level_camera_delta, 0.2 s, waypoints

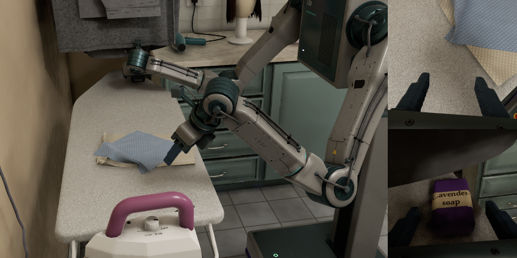R -229 575 1684, -12 54 83, 99 0 15, 88. L -40 518 924, -46 83 31, 56 0 83, 61. Camera 1482, 0 44 90, 100 0 0

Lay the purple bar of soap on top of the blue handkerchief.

R498502511500500500500 L500500500
